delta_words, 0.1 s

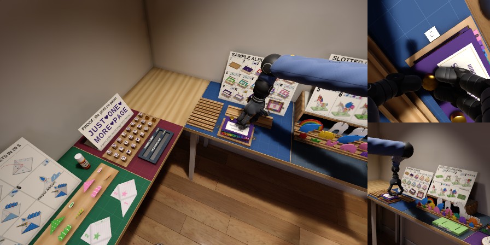R 357 752 649, 0 100 0, -88 0 -47, 18, tips 0 -22 159, 15 18 160, -15 19 161. Base. Camera 1588, 0 75 66, 100 0 0

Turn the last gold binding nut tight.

R right 0 close 18t500511494i500489495m500489495
